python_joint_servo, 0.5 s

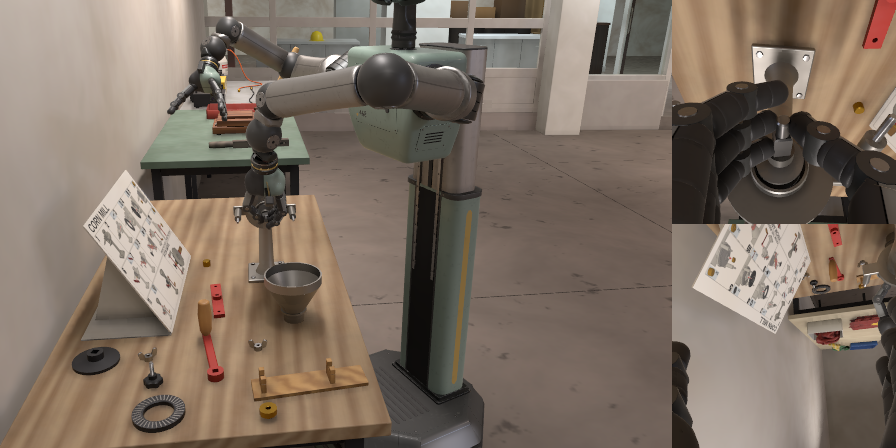R joints 149 95 -121 113 -71 30 -21, 490 -372 398, 45 60 -66, -81 59 -1, 126, tips 0 -75 145, 23 74 147, 0 74 147, -23 74 147. L joints 105 31 -108 109 -59 19 -31, 469 41 204, -12 -32 -94, 93 -38 1, 5, tips 0 11 144, 23 -7 144, 0 -11 146, -23 -12 146. Torso joints 713. Base. Camera 988 1268 696, -47 -81 -36, -87 50 1
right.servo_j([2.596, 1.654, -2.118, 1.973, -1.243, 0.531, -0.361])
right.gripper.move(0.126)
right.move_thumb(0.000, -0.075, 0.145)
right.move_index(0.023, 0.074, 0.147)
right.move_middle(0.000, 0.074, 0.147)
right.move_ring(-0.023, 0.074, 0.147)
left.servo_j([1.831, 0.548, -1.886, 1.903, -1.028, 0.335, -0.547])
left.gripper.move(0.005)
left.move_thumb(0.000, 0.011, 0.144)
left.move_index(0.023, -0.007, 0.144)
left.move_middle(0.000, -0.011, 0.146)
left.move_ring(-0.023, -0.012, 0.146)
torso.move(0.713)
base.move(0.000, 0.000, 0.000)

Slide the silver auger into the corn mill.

left.servo_j([1.818, 0.507, -1.866, 1.910, -1.024, 0.315, -0.496])
left.gripper.move(0.000)
left.move_thumb(0.000, 0.005, 0.141)
left.move_index(0.023, -0.008, 0.145)
left.move_middle(0.000, -0.006, 0.144)
left.move_ring(-0.023, -0.006, 0.144)
